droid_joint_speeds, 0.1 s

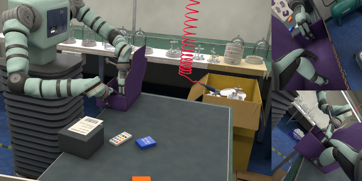R joints 26 43 -20 88 120 -82 -46, 458 -201 854, 5 30 -95, 13 94 31, 18, tips 13 34 102, 17 64 105, 3 66 104. L joints 63 14 -59 77 81 -89 31, 458 -60 855, -16 28 -95, -44 84 32, 65, tips 13 -1 105, 17 -80 105, 3 -78 105. Torso joints 281. Base. Camera 900 -1274 1416, -26 88 -39, 95 30 4

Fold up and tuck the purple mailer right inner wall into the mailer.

[0.24, 0.10, -0.34, 0.11, -0.45, -0.04, 0.52, 0.96, 0.000, 0.000, 0.000, 0.000, 0.000, 0.000, 0.000, 0.000, 0.000, 0.00, -0.01, 0.00, -0.03, 0.00, 0.01, -0.02, 0.24, 0.000, 0.000, 0.000, 0.003, 0.012, -0.001, -0.002, 0.010, -0.012, 0.000, 0.000, 0.000, 0.00]
